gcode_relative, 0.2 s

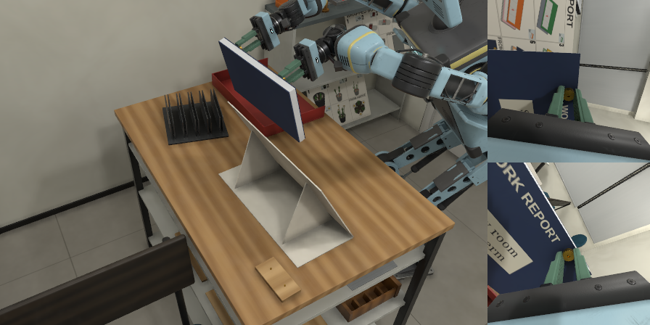R 767 -42 308, 84 46 -28, 38 -12 92, 20. L 666 152 306, 83 48 -28, 34 -2 94, 19. Base. Camera 921 1295 1020, -9 -74 -66, -99 12 0

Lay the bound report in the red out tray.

T1 G91 G1 X0.0 Y0.0 Z0.0 A0.0 B0.0 C0.0 S0.0
T2 G91 G1 X0.0 Y0.0 Z0.0 A0.0 B0.0 C0.0 S0.4
M100 (base) 3.4 -34.6 1.8
